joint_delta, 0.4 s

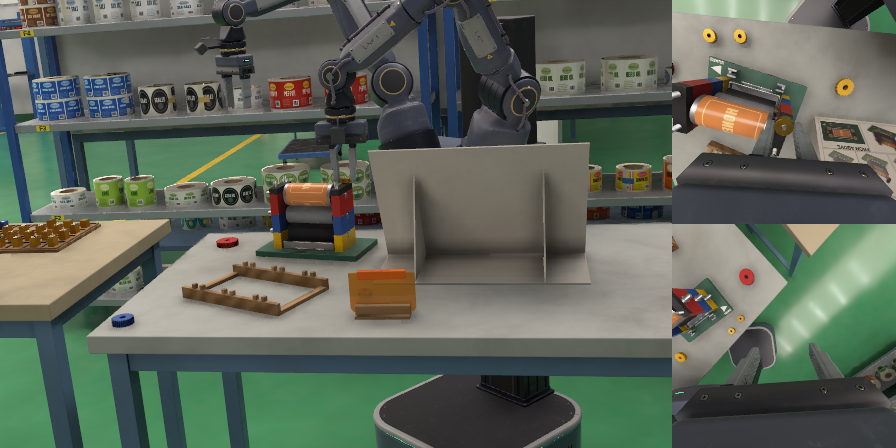R joints 33 13 24 90 -26 76 -4, 428 -375 322, 0 0 -100, 0 -100 0, 70. L joints -13 42 21 104 -40 55 -80, 414 22 177, 1 0 -100, -65 76 0, 27. Torso joints 595. Base. Camera 1567 1493 565, -58 -77 -26, -78 62 -8

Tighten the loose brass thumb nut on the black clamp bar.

L521509531497478513369473 B500500500
